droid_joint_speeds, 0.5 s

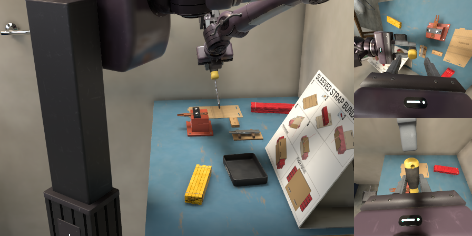R joints 95 47 -125 124 -11 -40 -81, 498 -48 238, 65 40 -64, 59 -80 9, 33. L joints 104 3 -125 54 -61 67 -86, 538 -13 305, -43 -41 -80, 68 44 -59, 62. Torso joints 910. Base. Camera -831 -782 707, 76 51 -40, 55 -84 -2

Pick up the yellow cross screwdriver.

[0.00, -0.01, 0.00, -0.01, -0.01, 0.00, 0.01, 0.99, 0.00, -0.01, -0.01, -0.02, 0.01, 0.02, 0.00, 0.44, 0.000, 0.026, 0.026, -0.001]
